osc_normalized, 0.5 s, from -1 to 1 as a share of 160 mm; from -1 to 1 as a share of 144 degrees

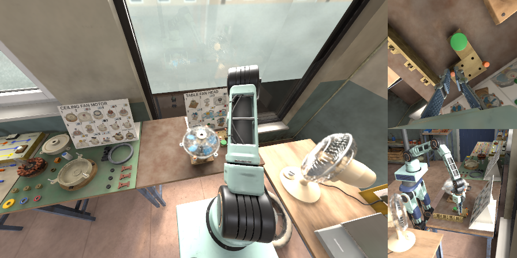R 541 -246 45, 0 0 -100, 38 92 0, 14. Base. Camera -3 121 788, 65 -12 -75, -18 -98 0

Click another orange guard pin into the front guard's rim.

[0.000, 0.000, 0.090, 0.000, 0.000, 0.000, 1.00, 0.000, 0.000, 0.000]
